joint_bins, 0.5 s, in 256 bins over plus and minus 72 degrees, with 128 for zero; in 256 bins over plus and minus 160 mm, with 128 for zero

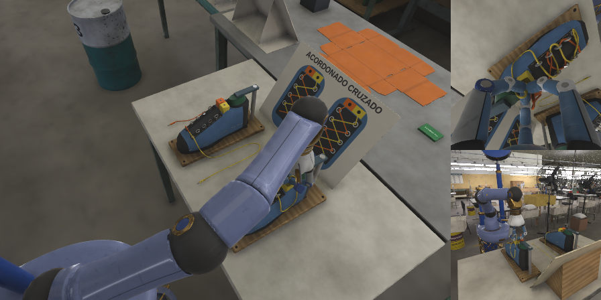R joints 27 57 70 57 -53 93 -91, 638 3 169, 0 -1 -100, -43 90 -1, 0, tips 0 -8 132, 7 5 131, -7 3 132. Torso joints 452. Base. Camera 279 -277 856, 31 53 -79, 86 -50 0

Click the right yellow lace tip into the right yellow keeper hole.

128 127 128 127 129 129 128 6 128 128 128 128 128 128 128 128 128 128 128 128 128
